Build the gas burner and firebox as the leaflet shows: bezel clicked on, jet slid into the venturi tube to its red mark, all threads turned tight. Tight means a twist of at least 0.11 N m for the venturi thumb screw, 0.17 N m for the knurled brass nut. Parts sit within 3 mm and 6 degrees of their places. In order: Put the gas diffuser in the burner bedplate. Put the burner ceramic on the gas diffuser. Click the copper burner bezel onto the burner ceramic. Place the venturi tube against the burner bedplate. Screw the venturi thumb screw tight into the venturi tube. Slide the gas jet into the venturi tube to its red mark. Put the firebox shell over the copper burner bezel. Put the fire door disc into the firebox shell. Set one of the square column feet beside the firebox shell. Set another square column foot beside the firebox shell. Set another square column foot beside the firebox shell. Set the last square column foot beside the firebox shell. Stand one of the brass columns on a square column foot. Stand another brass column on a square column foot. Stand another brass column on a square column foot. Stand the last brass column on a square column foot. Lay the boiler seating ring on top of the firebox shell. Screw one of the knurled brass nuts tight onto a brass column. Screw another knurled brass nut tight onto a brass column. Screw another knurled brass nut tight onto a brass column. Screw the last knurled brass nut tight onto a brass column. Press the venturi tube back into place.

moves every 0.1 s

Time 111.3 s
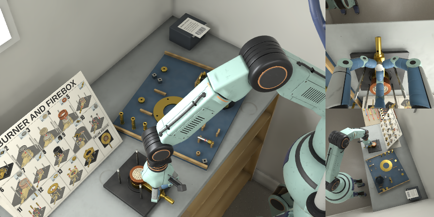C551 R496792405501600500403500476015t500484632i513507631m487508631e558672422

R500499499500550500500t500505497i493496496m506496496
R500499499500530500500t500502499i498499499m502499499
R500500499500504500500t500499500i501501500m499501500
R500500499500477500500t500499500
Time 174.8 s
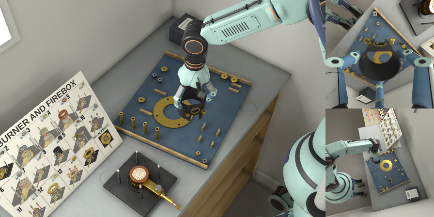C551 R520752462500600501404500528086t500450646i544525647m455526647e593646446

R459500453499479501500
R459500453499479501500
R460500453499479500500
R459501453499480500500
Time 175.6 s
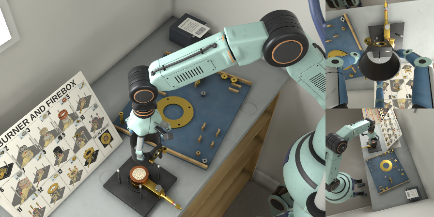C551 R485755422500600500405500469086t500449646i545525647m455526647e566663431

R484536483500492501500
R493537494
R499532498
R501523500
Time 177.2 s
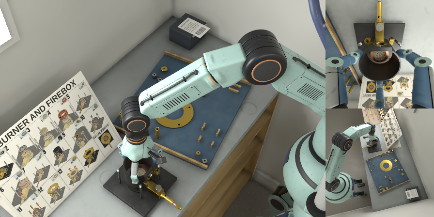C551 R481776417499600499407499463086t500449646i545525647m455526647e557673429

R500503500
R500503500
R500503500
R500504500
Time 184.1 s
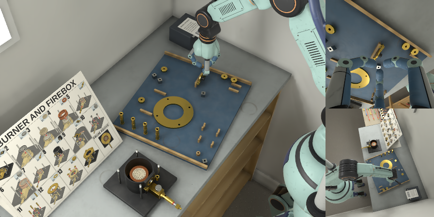C551 R538781525500600500588500453018t500483633i515509632m485508632e584663478

hold
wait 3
R498507500
R496515500
R496521500
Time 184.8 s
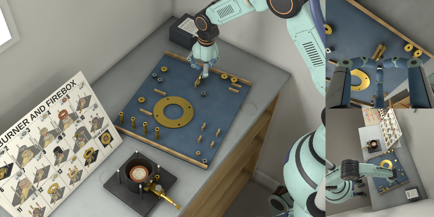C551 R537786525500600500588500453018t500483633i515509632m485508632e583664479

R498523500
R500519500
R500511500
R500505500
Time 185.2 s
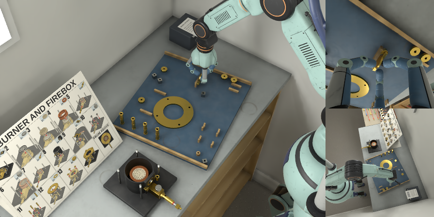C551 R537793525500600500588500453018t500483633i515509632m485508632e580669482

hold
hold
Rt500505500i496498500m504498500
hold
Rt500505500i496498500m504498500
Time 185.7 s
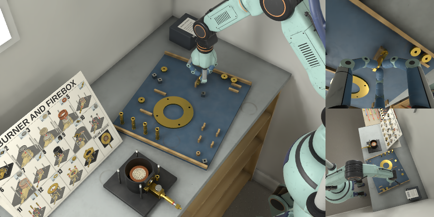C551 R537793525500600500588500453011t500487633i512507632m488507633e580669482

Rt500504500i496497500m504498500
Rt500504500i496497500m504498500
Rt500499500i501500500m504497500
Rt500503497i496497496m504497496
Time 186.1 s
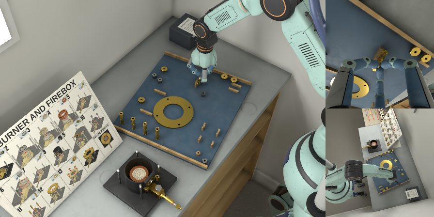C551 R537793525500600500588500453006t500488633i510506633m491506633e580669482

Rt500507494i491494492m508495492
Rt500511492i488492490m510493490
Rt500510493i491492492m508493493
Rt500511493i489492492
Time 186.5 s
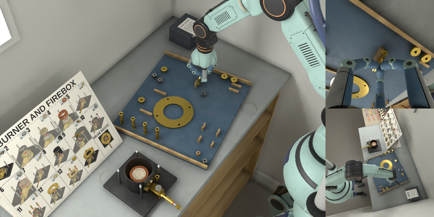C551 R537793525500600500588500453003t500489632i507506631m493505631e580669482

hold
hold
R500498500
R500496500
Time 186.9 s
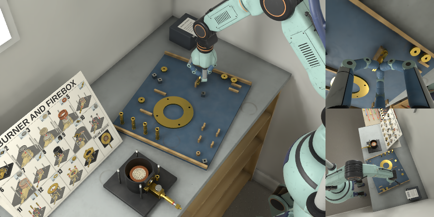C551 R537793525500600500588500453002t500490632i505506631m493506631e580669482

R500494500
R500492500
R500490500
R500487500i492492491m507491493
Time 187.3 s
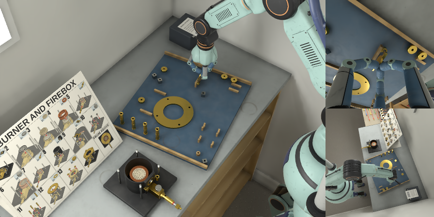C551 R537789525500600500588500453002t500490632i505506631m493506631e581667481

R500484500499496500500
R500481499499489500500
R498474495499475500500
R496467490499461500500
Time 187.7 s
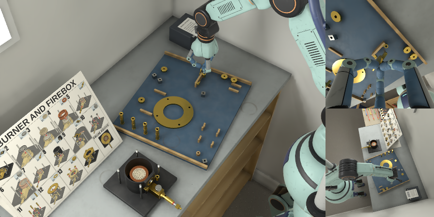C551 R536778523500600499598500480002t500490632i505506631m493505631e584662477

R493467484499454501500
R491470477498451501500
R489476472498449501500
R488482470499450502500i492493492m506490494
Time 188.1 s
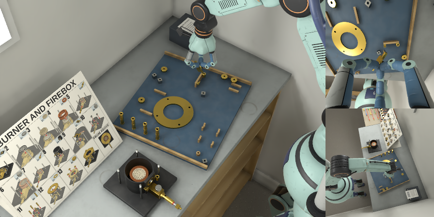C551 R533767514499600497590502544002t500490632i505506631m493505631e588656470

R488487469499449502500
R488490468498449502500
R488493469498450502500
R488495469498449503500
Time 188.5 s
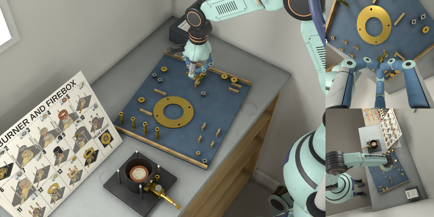C551 R527762499499600494523506597002t500490632i505506631m494505631e588653463

R489497469498449504500
R489498470499450504500
R488499470499450504500
R488500469499449504500t500511492m505489494
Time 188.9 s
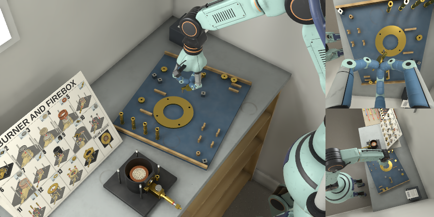C551 R522762485498600491448507585002t500490632i505506631m493505631e587652458

R488500469499449505500
R488499470499450506500
R489499470499450506500
R489500470499450506500
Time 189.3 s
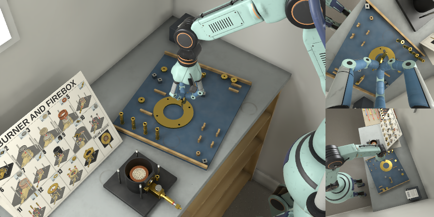C551 R517761473497599489406501534002t500490632i505506631m493505631e586651454

R488500470499449506500
R488500470500450506500
R488500470500451507500
R488500469499449508500t501511491m504488494
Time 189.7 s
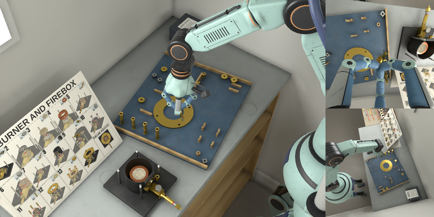C551 R511761458497599486414490450002t500490632i505506631m493505631e583651450

R488500468499449508500
R488500468500450508500
R488500467500450508500
R488500467500451508500
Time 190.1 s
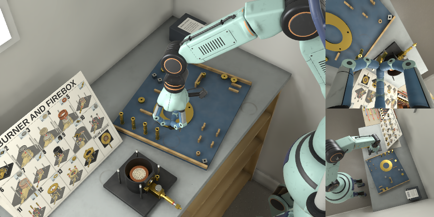C551 R506761443497599483475483405002t500489632i505505631m493505631e580653445

R487500465500450509500
R486501464500450510500
R486502463500451510500t501511491m503488495
R486504461500452510500
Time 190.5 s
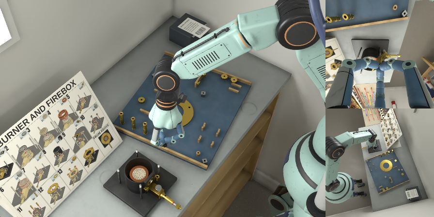C551 R500762427496598481549485414002t500489632i505505631m493505631e576655440

R485505460500459509500
R485508460500468507500
R487512467500483504500
R491515476
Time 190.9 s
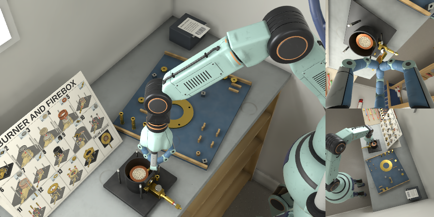C551 R494767411496598479579490440002t500489632i505505631m493505631e570659433

R495515487
R498512496499500501500
R500507500
hold
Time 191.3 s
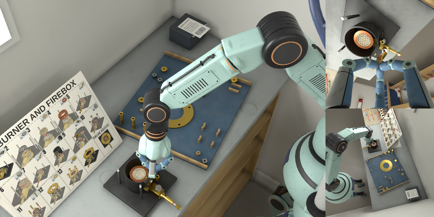C551 R493771409495598479580491440002t500489632i505505631m493505631e567662432

hold
hold
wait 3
R500505500500500501500t501512490m502488495
R500510499501500502500
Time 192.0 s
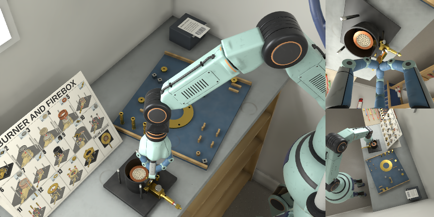C551 R493773409494598479580492440002t500489632i505505631m493505631e567662432

R500513499501500502500
R501514500500499502500
R501511500
R500506500
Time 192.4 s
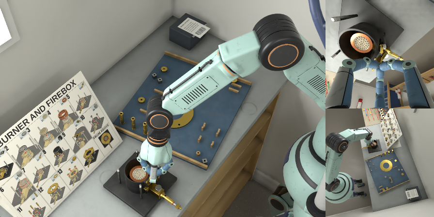C551 R493778409492597479580494441002t500489632i505505631m493505631e565663432

R500503500
hold
hold
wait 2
R499502501
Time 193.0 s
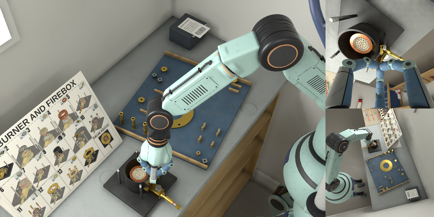C551 R493778409492597479580494441002t500489632i505505631m493505631e565664431

R498503501
R498503501
R499503501
R500503501
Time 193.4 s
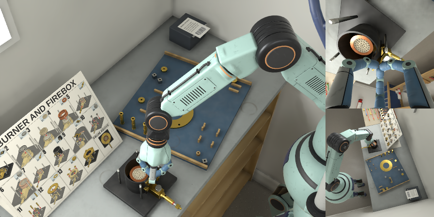C551 R492780409492597479580494441002t500489632i505505631m493505631e564665432

R500502500
R500502500
R500502500
R501502501
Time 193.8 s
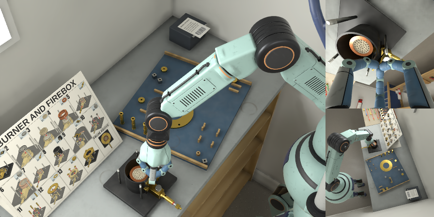C551 R492781410492597479580494441002t500489632i505505631m493505631e564665432

hold
R501501500501501499500
R500502499502501498500
R499502499502500498500
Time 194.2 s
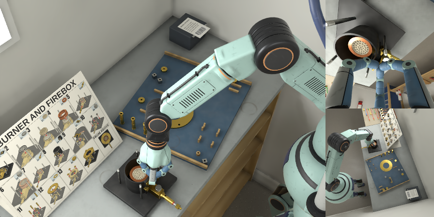C551 R492782410494598481580493440002t500489632i505505631m493505631e563666431

hold
hold
hold
hold
R500501500t501506495i496496496m502496498
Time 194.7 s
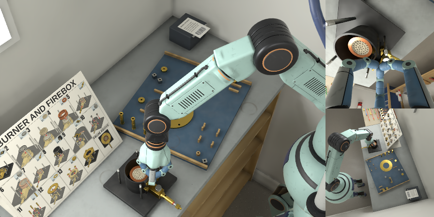C551 R492782410494598481580493440002t500489632i505505631m493505631e563666431

Rt500499500i499500500m501500500
Rt500498500i502501500m498501500
Rt500497500
Rt500499500i503501500m498501500
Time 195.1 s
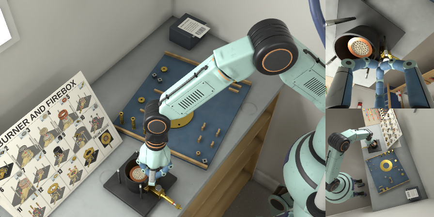C551 R492782410494598481580493440005t500487632i507506631m492506632e562666431

Ri503501501m498501501
Ri503500501m498501501
hold
R500499500t500496500i505502501m495502500
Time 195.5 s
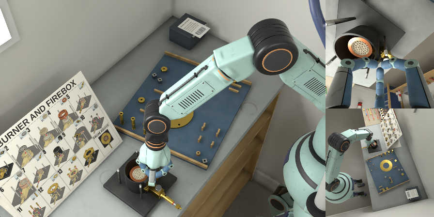C551 R492782410494598481580493440009t500487632i510506632m490507632e562666431

R500497500
R500494500
R500492500
R500494500i501500500
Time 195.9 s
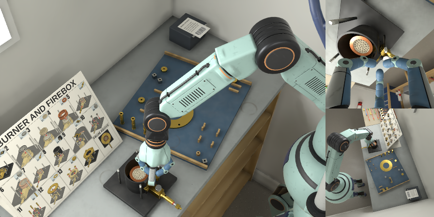C551 R492779410494598481580493440017t500483632i514509633m486508632e563665431

R500497500
hold
hold
R500492500
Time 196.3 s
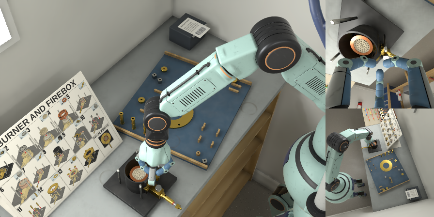C551 R492779410494598481580493440018t500483632i514508633m485509632e564665431

R501484502t500495500i505503500m496502500
R506480512501505499500
R511480525501510498500
R517484538501514497500
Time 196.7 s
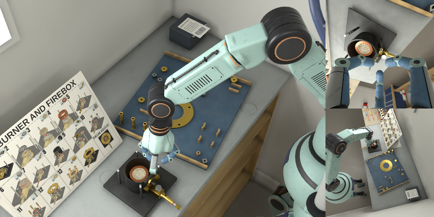C551 R495771415494598483575493434027t500478633i519511633m482510632e569660434

R522489549502518496500
R524493554502521495500
R525497555502522495500
R525499554502523496500
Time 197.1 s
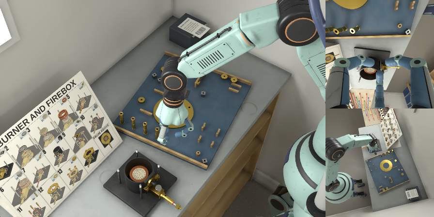C551 R507768441496599487547490412028t500478632i519511633m482511632e577654442

R525499554503523496500
R525500556503524495500
R525500556503525496500
R525501555503524497500
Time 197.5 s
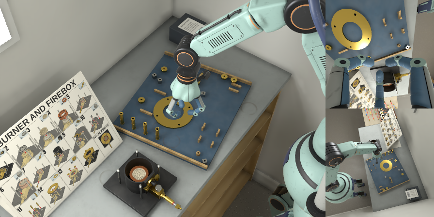C551 R518767465497600491511492401028t500478632i519511633m482511632e584651450

R525501556504524497500
R525503555504523497500
R525506555503523497500
R524513553503521497500
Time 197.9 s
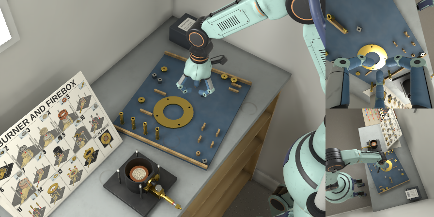C551 R529769489499600496476496403028t500478632i519511633m482511632e588651458

R522519550503519498500
R519526543503516499500
R515532533503512499500
R510533522
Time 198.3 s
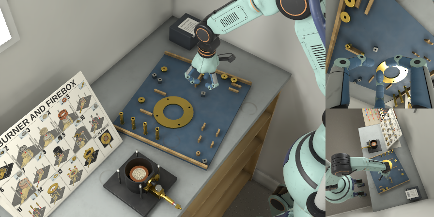C551 R537782506500600499456499410028t500478632i519511633m482510632e585657468

R505530512501502500500
R502522505
R501514501
R500507500
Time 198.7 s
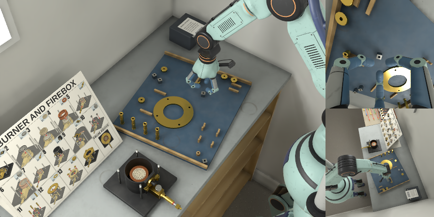C551 R538790508500600500455500411028t500478632i519511633m482511632e582662473

hold
hold
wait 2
R501507500500499500500
R501515501
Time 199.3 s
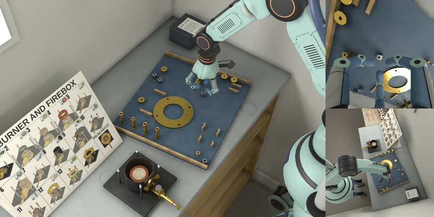C551 R538791508500600500456500410028t500478632i519511633m482511632e581662473

R501521501
R500522501500499500500
R500518500
R500512500
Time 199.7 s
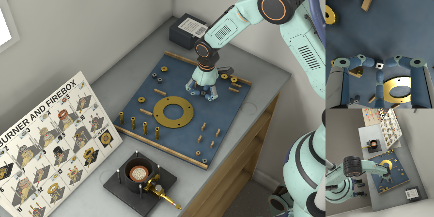C551 R538799509500600500457500410028t500478632i519511633m482511632e577668477

hold
R500501500
Rt500506500i496497500m504498500
hold
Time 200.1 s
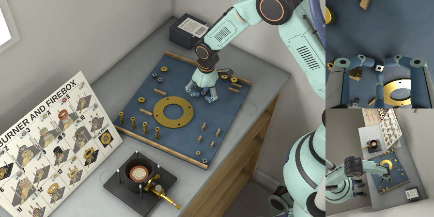C551 R538801509500600500457500410026t500479633i519511633m482510632e576668477

Ri496497500m504498500
Rt500504500i495498500m504498500
Ri495498500m504498500
Rt500504500i498499500m504498500
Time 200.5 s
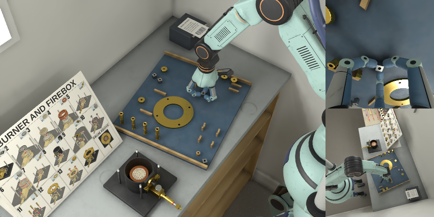C551 R538801509500600500457500410015t500485633i514508634m487508633e576668477

Rt500500499i497498498m502499499
Rt500503497i494496495m505497496
Rt500505495i491495492m508495493
hold
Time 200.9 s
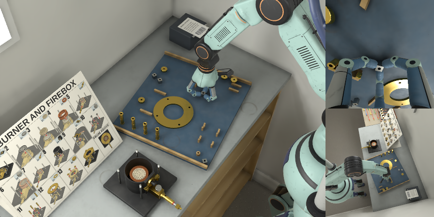C551 R538802509500600500457500410013t500486632i513507632m487507632e576668477

Ri492496495
Rt500505497
hold
hold
R500499500
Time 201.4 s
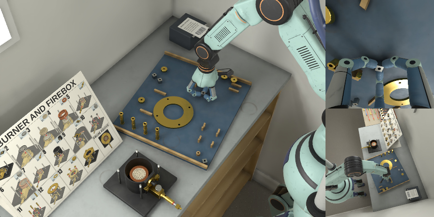C551 R538801509500600500457500410013t500485632i513507632m487507632e576668477

R500496500
R500490500
R500483500
R500472499500501500500
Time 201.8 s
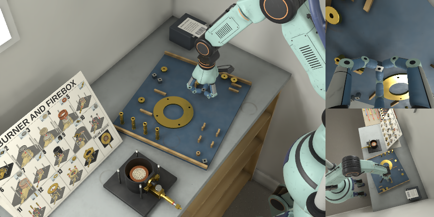C551 R538796509500600500457500410013t500485632i513507632m487507632e578666476

R500463498500502500500
R496454492500504500500
R492450483500506500500
R486454470500507500500
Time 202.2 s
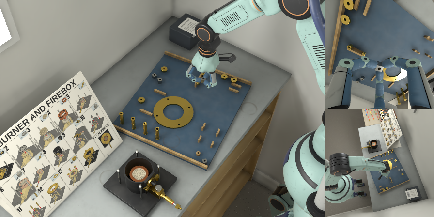C551 R535775503499600500450500413013t500485632i513507632m487507632e586655467

R481464460499507499500
R478475453499508499500
R475484448499509500500
R475491446499509500500
